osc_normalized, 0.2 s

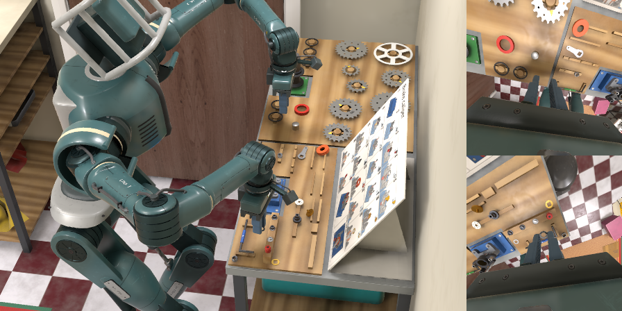R 412 -194 93, -1 -2 -100, -21 -98 2, 15. L 418 232 112, 0 0 -100, -1 -100 0, 21. Base. Camera 630 -1411 1428, -16 73 -67, 98 17 -5

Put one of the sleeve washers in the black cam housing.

[-0.006, 0.231, 0.018, -0.058, 0.011, -0.495, 0.78, 0.000, 0.000, 0.000, 0.000, 0.000, 0.000, 0.62, 0.000, 0.000, 0.000]
